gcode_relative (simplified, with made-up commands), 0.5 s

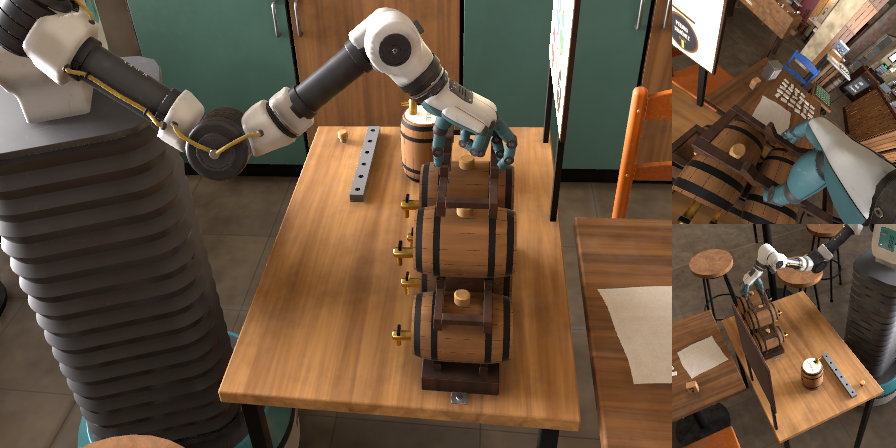R 608 -412 314, 0 1 -100, 93 -36 0, 79, tips 15 2 125, 23 97 127, 6 95 125, -10 43 56, -22 42 51. Base. Camera 278 -1294 918, 10 79 -60, 97 -20 -10

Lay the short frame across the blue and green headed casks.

G91 G1 X-4.7 Y1.5 Z-16.8 A1.4 B-1.5 C0.0 S63.6
